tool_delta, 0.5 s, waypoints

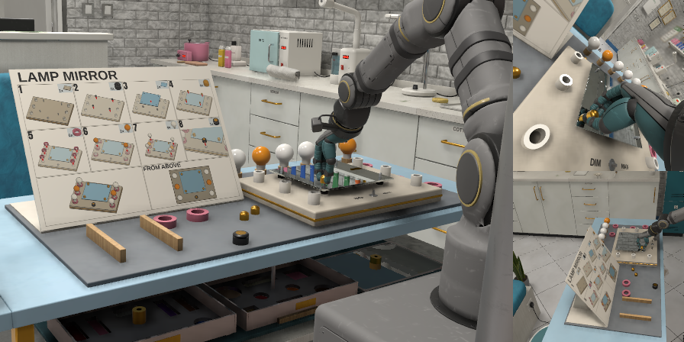R 152 318 1255, 0 100 0, -26 0 96, 10, tips 13 29 104, 20 52 105, 5 51 105. Base. Camera 1234, 1 24 97, 100 -4 0

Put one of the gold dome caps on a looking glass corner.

R500500504500500500490t500505498i499497499m500497499 B500500500
